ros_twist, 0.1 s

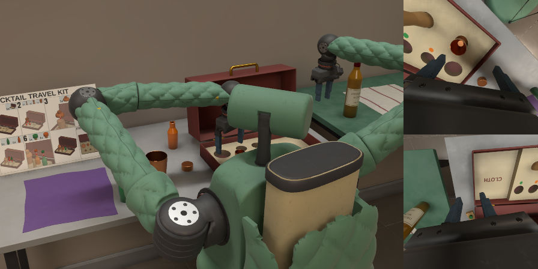R 453 -636 240, 0 0 -100, 0 100 0, 40. L 493 -216 124, 1 0 -100, -22 98 0, 110. Base. Camera -772 709 956, 75 -48 -45, -54 -84 0

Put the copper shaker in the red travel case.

right_twist: {linear: {x: 0.000, y: 0.000, z: 0.000}, angular: {x: 0.00, y: 0.00, z: 0.00}}
right_gripper: {position: 0.040}
left_twist: {linear: {x: 0.076, y: 0.213, z: 0.029}, angular: {x: 0.00, y: 0.00, z: 0.00}}
left_gripper: {position: 0.110}
cmd_vel: {linear: {x: 0.000, y: 0.000}, angular: {z: 0.00}}
